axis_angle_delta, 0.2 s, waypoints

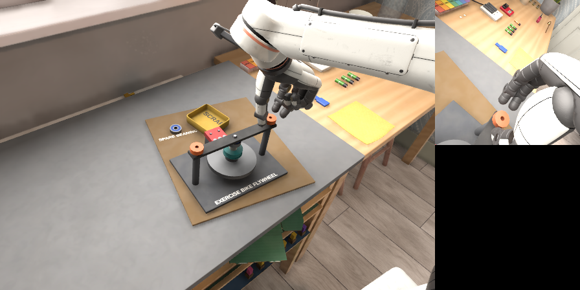R 570 37 151, 2 1 -100, 23 -97 -1, 43, tips 21 34 177, 33 98 178, 8 99 177, -14 57 94, -30 55 85. Base. Camera 125 488 641, 59 -40 -70, -50 -86 7

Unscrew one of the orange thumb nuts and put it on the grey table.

position: 0.0 0.0 -0.2; rotation: -0.04 0.10 -0.99 10.5; gripper: 4.3; thumb: 0.0 0.0 0.0; index: 0.0 0.1 0.0; middle: 0.0 0.0 0.0; ring: 0.0 0.0 0.0; little: 0.0 0.1 -0.1
base: 0.0 0.0 0.0
